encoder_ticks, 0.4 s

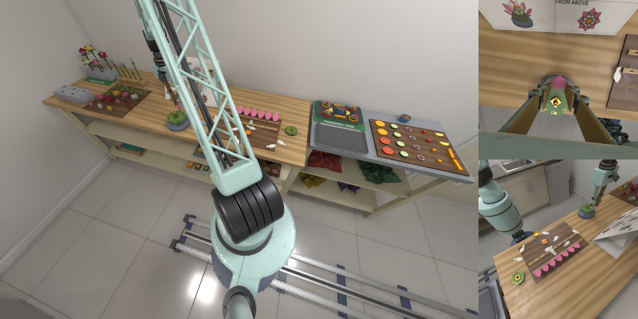R joints 43 46 91 0 43 48, 647 -586 126, 0 0 -100, -100 2 0, 37. Torso joints 166. Base. Camera 2 141 745, 18 -55 -81, -95 -31 0
2543,2567,3086,2046,2537,2590,37,166,0,0,2048

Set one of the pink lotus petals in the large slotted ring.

2546,2572,3086,2057,2535,2590,0,166,0,0,2048
